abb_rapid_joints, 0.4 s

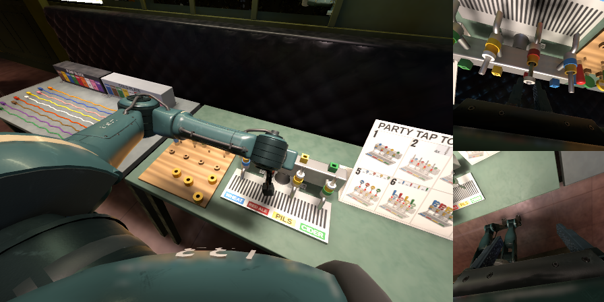R joints 9 111 12 121 -61 97 -147, 309 -368 384, 0 0 -100, 0 -100 0, 110. L joints 70 37 -88 120 27 -88 -91, 498 117 188, 70 7 -71, -10 100 0, 21. Torso joints 437. Base. Head 32 45. Camera 99 43 587, 60 37 -71, 52 -85 0
T_ROB_R: MoveAbsJ [8.9,110.8,12.4,121.1,-61.1,96.7,-146.5], vmax, fine, tool0;
T_ROB_R: g_MoveTo 110.0;
T_ROB_L: MoveAbsJ [70.4,36.6,-87.8,119.6,26.7,-88.5,-90.7], vmax, fine, tool0;
T_ROB_L: g_MoveTo 21.5;
Set_torso [436.5];
Set_base [0.0,0.0,0.0];
Set_head [31.6,45.0];

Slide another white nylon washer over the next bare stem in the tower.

T_ROB_L: MoveAbsJ [67.2,36.1,-90.3,117.3,22.3,-85.6,-89.2], vmax, fine, tool0;
T_ROB_L: g_MoveTo 0.0;
Set_head [31.5,45.0];
